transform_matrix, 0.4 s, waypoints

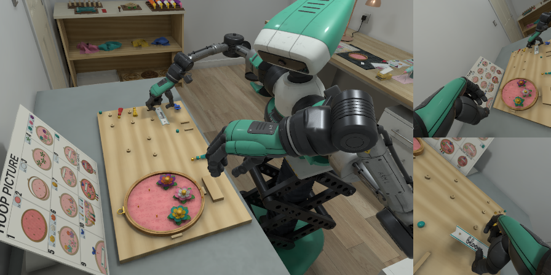R 513 -277 868, 1 0 -100, 98 19 1, 25, tips 17 19 106, 16 75 108, 7 44 74, -10 40 63, -21 39 59. L 440 382 1157, 20 -16 -97, -77 59 -26, 12, tips 15 -33 125, 21 -60 125, 4 -60 126, -12 -61 122, -28 -63 109. Base. Camera 583 724 1504, -21 -76 -61, -97 22 6
right matrix: -0.189 0.982 0.009 0.513 0.982 0.189 0.003 -0.277 0.001 0.009 -1.000 0.868; gripper: 0.025; thumb: 0.017 0.019 0.106; index: 0.016 0.075 0.108; middle: 0.007 0.044 0.074; ring: -0.010 0.040 0.063; little: -0.021 0.039 0.059
left matrix: -0.610 -0.767 0.199 0.440 -0.793 0.587 -0.163 0.382 0.009 -0.257 -0.966 1.157; gripper: 0.012; thumb: 0.015 -0.033 0.125; index: 0.021 -0.060 0.125; middle: 0.004 -0.060 0.126; ring: -0.012 -0.061 0.122; little: -0.028 -0.063 0.109
base: 0.000 0.000 0.000

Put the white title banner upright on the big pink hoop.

right matrix: -0.181 0.983 0.008 0.514 0.983 0.181 0.004 -0.277 0.002 0.009 -1.000 0.856; gripper: 0.026; thumb: 0.017 0.019 0.107; index: 0.016 0.074 0.108; ring: -0.010 0.040 0.066; little: -0.021 0.039 0.060
left matrix: -0.610 -0.767 0.199 0.440 -0.793 0.587 -0.164 0.382 0.009 -0.257 -0.966 1.157; index: 0.021 -0.060 0.126; little: -0.027 -0.063 0.109
